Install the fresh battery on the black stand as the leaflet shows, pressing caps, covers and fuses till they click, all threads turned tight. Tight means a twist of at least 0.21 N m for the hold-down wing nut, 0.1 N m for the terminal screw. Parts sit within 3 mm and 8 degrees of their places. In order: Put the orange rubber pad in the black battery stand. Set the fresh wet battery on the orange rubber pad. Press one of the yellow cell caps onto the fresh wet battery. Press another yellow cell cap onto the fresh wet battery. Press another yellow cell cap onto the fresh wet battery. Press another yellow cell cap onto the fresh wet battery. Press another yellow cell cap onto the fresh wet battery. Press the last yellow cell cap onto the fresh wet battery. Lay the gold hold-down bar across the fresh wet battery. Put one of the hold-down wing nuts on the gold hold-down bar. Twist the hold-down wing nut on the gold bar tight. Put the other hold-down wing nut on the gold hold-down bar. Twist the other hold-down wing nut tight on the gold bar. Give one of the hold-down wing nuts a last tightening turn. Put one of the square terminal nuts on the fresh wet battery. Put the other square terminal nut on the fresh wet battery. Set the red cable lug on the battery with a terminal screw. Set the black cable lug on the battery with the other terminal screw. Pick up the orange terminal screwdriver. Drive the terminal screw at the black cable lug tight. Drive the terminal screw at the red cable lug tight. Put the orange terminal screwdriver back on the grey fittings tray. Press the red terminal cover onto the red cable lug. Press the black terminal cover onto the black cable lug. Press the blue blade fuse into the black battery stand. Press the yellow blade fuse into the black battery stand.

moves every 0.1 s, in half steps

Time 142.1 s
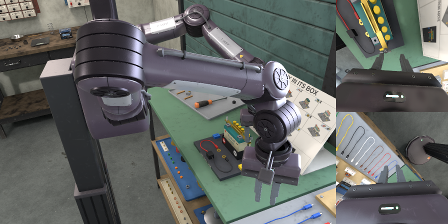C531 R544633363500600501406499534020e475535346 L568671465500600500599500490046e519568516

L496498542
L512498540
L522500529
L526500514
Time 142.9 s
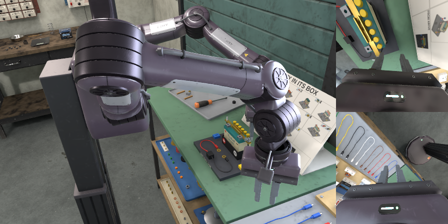C531 R544633364500600500406500534020e475535346 L574671472500600500599500490046e520570514

L489498462
L478498469
L470498482
L468498499e499490510
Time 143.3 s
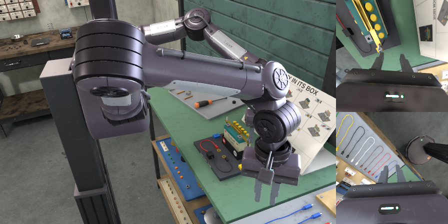C531 R544633363500600501406499534020e475535346 L571671464500600500599500490045e520570511

L468500514
L472500526
L482498538
L498498542
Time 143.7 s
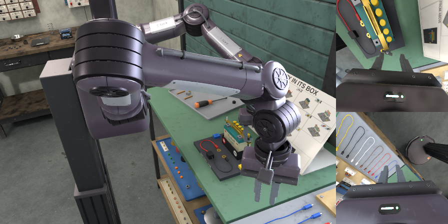C531 R544633363500600501406500534020e475534346 L566671468500600499599500490046e519567518

L510498542
L522500531
L528500516
L527498498
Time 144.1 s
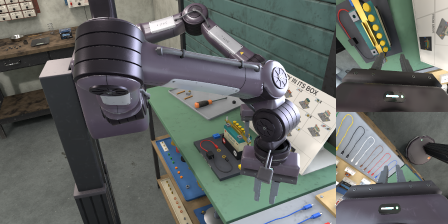C531 R544633364500600500406500534020e475535346 L570672474499600499599501490046e519568519

L523498481
L512498469
L501498466
L489498466
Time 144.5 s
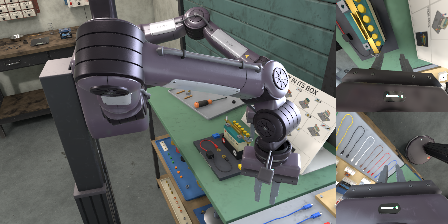C531 R544633364500600500406499534020e475535346 L574671470500600500599501490046e520570512

L478500469
L470500482
L466498497
L468498514
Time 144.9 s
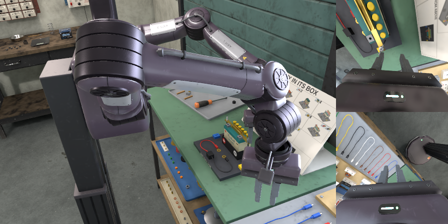C531 R544633363500600501406499534020e475535346 L570672464500600500599500490045e520570513

L472498526e496486526
L484498538e497488524
L498498544e499498522
L510500542
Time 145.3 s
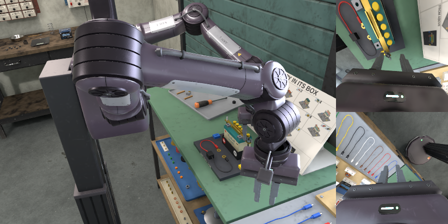C531 R544633363500600501406500534020e475534346 L566671470500600499599500490046e519567519

L522500531
L527500512
L527498496
L523498481
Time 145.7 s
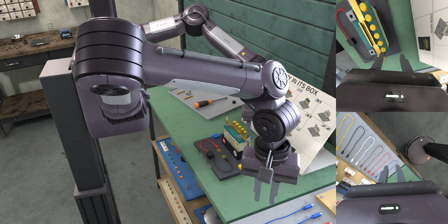C531 R544633364500600500406500534020e476534346 L572672473499600500599501490046e520569518

L514498472
L501498466
L489498464
L478498469
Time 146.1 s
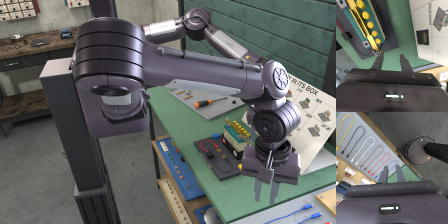C531 R544633364500600500406500534020e475534346 L574672467500600500599500490046e520570511

L470500482
L468498497
L468498514
L472498526
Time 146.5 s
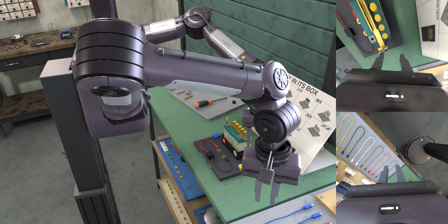C531 R544633364500600500406499534020e475534346 L568672465500600500599500490046e520569514

L481500538
L496500542
L510500544e499498508
L522500531e499496496
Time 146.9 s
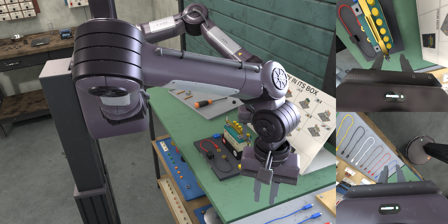C531 R544633364500600500406500534020e475534346 L567672472500600500599500490046e519568520

L526498516e502504484
L518498505
L506498503
hold
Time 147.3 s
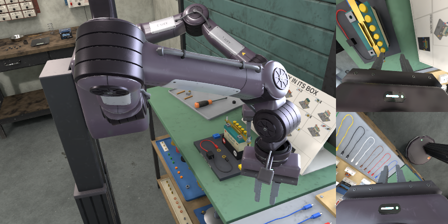C531 R544633363500600500406499534020e476534346 L571672474499600500599500490046e519568519

hold
L495476503
L492456513500500500495
L481462546500498500500
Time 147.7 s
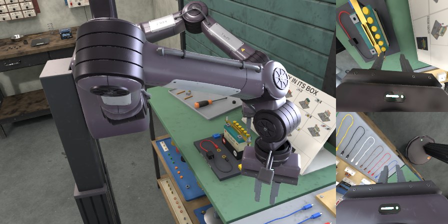C531 R544633364500600500406499534020e475534346 L571667475500600500599500490046e519565520

L466478580500494500500
L459492601500494500500
L459498607500494500500e468484584
L459502605500494500500
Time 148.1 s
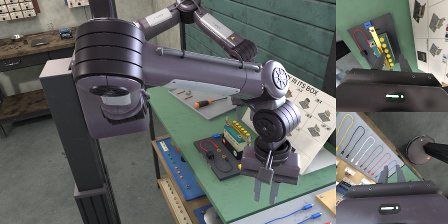C531 R544633364500600500406500534020e475534346 L563665495500600500600500494041e512560539

L459500603500494500500e460506585
L459502603500492502500e455516587
L459506603500492502500e452528582
L459512605500494500500e447522573
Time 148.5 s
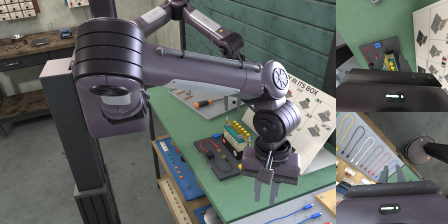C531 R544633363500600501406499534020e475534346 L555665517500600499600500499041e502563559

L459516603500494500500e444524567
L459518601500494500500e443528561
L459522601500494500500e442524552
L459524601502492500500e443520544
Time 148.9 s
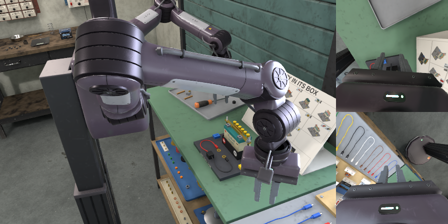C531 R544633364500600500406500534020e475535346 L546670540500600499600500504041e488568573

L461522602502492500500e441530542
L459522601500494500500e440532538
L461524602500494500500e439532534
L461524602500494500500e448532525
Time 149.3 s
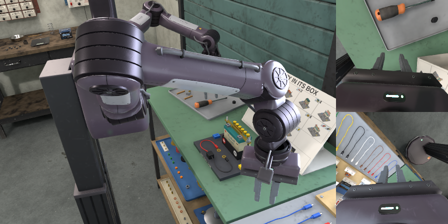C531 R544633364500600500406500534020e475535346 L538675562500600499600500509041e474575582

L461522602500494500500
L462522600502492500500
L462522598502492500500
L460522599500494500500
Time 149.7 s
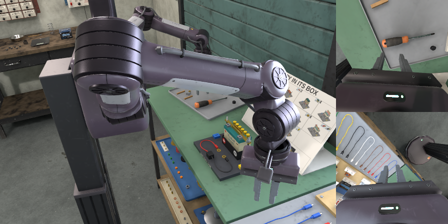C531 R544633364500600500406500534020e476535346 L530680584500600499599500515041e463579586

L460522599500494500500
L462524600502494498500
L462522600502494498500e490522503
L462522600500492500500
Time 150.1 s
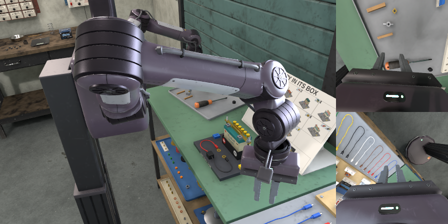C531 R544633364500600500406500534020e476535346 L522686607500600500598500519041e458583587

L462522594500492500500
L474518571
L482516544502498500500
L491508521
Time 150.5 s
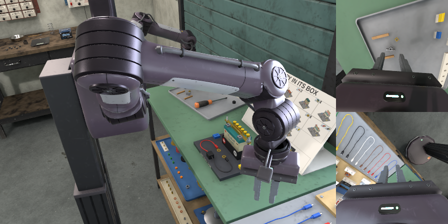C531 R544633364500600500406500534020e476535346 L516691623500600499597500523041e461585587

hold
hold
hold
L498498498
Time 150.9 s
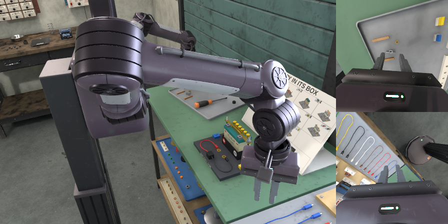C531 R544633364500600500406500534020e476535346 L515691624500600500597500523041e461586586

hold
L499498496
L499498494
hold
L498498498
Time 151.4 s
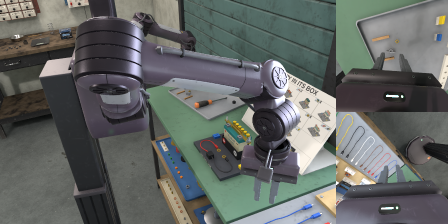C531 R544633364500600500406500534020e476535346 L515691623500600500597500523041e461586587

hold
hold
L494516497
L492534499
L492540499
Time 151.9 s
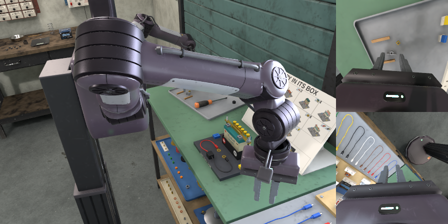C531 R544633364500600500406500534020e476535346 L515696623500600500597500523041e462587586

L496532497
L498518498
hold
hold
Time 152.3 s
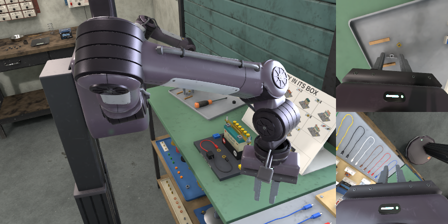C531 R544633364500600500406500534020e476535346 L514700623500600500597500523041e464589586

L498496498500500498460
hold
hold
hold
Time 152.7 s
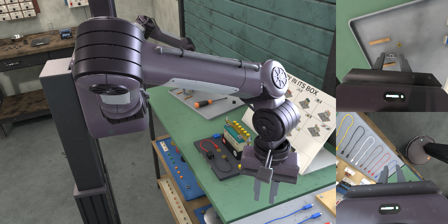C531 R544633364500600500406500534020e476535346 L514700623500600500597500523034e463589586

hold
hold
hold
hold
L498476498
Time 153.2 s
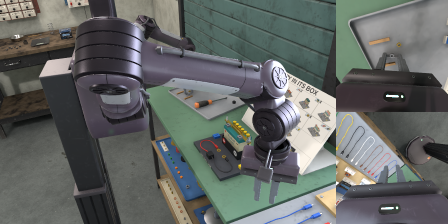C531 R544633364500600500406500534020e476535346 L514699623500600500597500523031e463589586

L499450492
L506432471500492500500
L514428443500484502500
L522442418500478502500
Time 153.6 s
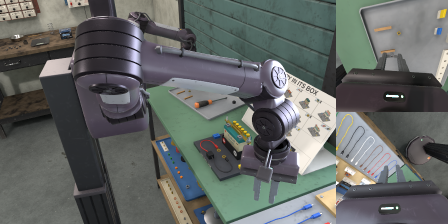C531 R544633364500600500406500534020e476535346 L516687617500600500596500529031e456585587

L526464401500474500500
L529474393500472500500
L531474393498472500500
L531476395498472500500
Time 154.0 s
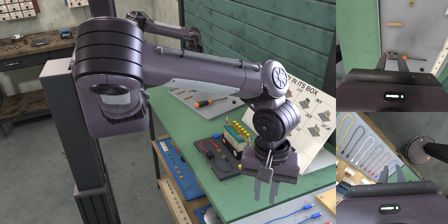C531 R544633364500600500406500534020e476535346 L524679592500600500587500550031e454584588

L529476395500472500500e531490496
L529474395500472500500e537488493
L529474395498472500500e546490490
L529476395498472502500
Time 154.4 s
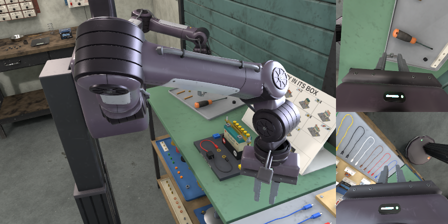C531 R544633364500600500406500534020e476534346 L531674569501600500574500567031e461582586

L531476393498472500500
L529476395500472500500e566486477
L529476395500472500500e573466470
L529474397500472500500e576466464
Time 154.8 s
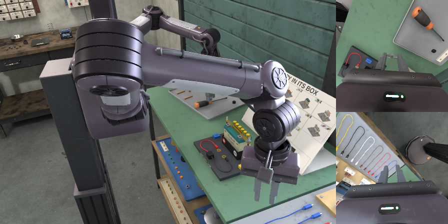C531 R544633364500600500406500534020e475535346 L538669546500600500559499581031e475578582

L529474397498472500500e575466458
L529476395498472500500e576468450
L529476397500472500500e575468442
L528476399500472500500e572470435
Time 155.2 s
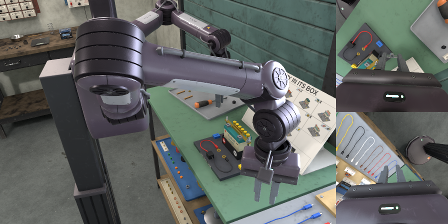C531 R544633364500600500406500534020e476535346 L545664523500600500541500591031e491570571

L526478405498472500500e564482436
L521482422498478500500e548482446
L514488447500486500500e535480454
L506494475500492498500e515486478
